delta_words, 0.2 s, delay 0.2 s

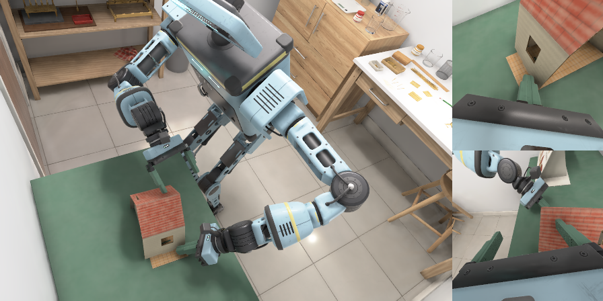R 39 807 497, 57 55 -61, -73 -1 -68, 110. L 72 939 330, -77 64 -3, 18 26 95, 0. Base. Camera 1759, 17 78 60, 98 -22 0

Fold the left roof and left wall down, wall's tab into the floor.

R right 1 down 4 tipaway 0 open 1 L left 4 up 1 away 7 tipaway 0 open 1 B500500500
